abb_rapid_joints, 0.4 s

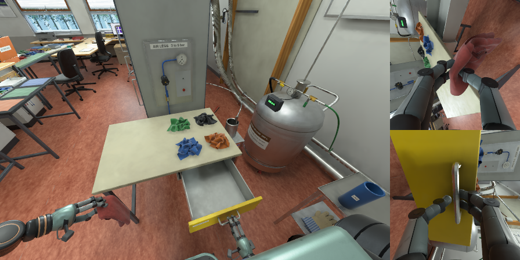R joints -40 3 75 -1 45 2, 276 -249 708, 98 3 -17, 17 1 99, 11, tips 0 -15 145, 12 12 146, -12 13 145. L joints -23 62 107 108 -45 -72, 428 303 902, 40 -69 -60, -30 52 -80, 2, tips 0 12 146, 12 -7 149, -12 -7 148. Torso joints 740. Base. Head -15 42. Camera 131 -20 1508, 72 -19 -67, -26 -97 0
T_ROB_R: MoveAbsJ [-39.7,2.5,74.7,-0.6,45.2,2.2], vmax, fine, tool0;
T_ROB_R: g_MoveTo 10.9;
T_ROB_R: Set_thumb [0.0,-15.3,144.7];
T_ROB_R: Set_index [11.5,12.3,145.6];
T_ROB_R: Set_middle [-11.5,13.1,145.4];
T_ROB_L: MoveAbsJ [-23.4,62.0,107.2,108.5,-45.3,-72.4], vmax, fine, tool0;
T_ROB_L: g_MoveTo 1.6;
T_ROB_L: Set_thumb [0.0,11.8,145.5];
T_ROB_L: Set_index [11.5,-6.5,148.5];
T_ROB_L: Set_middle [-11.5,-7.2,147.6];
Set_torso [739.7];
Set_base [0.0,0.0,0.0];
Set_head [-14.9,42.1];

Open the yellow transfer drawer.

T_ROB_R: MoveAbsJ [-39.6,2.5,74.9,-0.6,45.0,2.2], vmax, fine, tool0;
T_ROB_R: g_MoveTo 33.8;
T_ROB_R: Set_thumb [0.0,-25.7,145.6];
T_ROB_R: Set_index [11.5,24.6,146.5];
T_ROB_R: Set_middle [-11.5,24.7,146.4];
T_ROB_L: MoveAbsJ [-23.4,62.0,107.2,108.5,-45.3,-72.3], vmax, fine, tool0;
T_ROB_L: g_MoveTo 0.0;
T_ROB_L: Set_thumb [0.0,-14.0,131.0];
T_ROB_L: Set_index [11.5,17.2,136.0];
T_ROB_L: Set_middle [-11.5,13.6,136.1];
Set_base [0.1,0.1,0.0];
